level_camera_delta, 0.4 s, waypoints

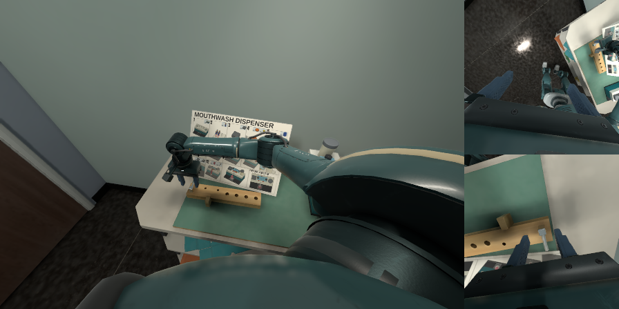R -177 524 402, 0 100 0, -99 0 17, 51. L -436 -1 54, 0 100 0, 82 0 57, 110. Base. Head -35 42. Camera 619, 0 67 74, 100 0 0

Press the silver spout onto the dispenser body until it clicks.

R500529500500498500494 L500500500 B500500500 E500500
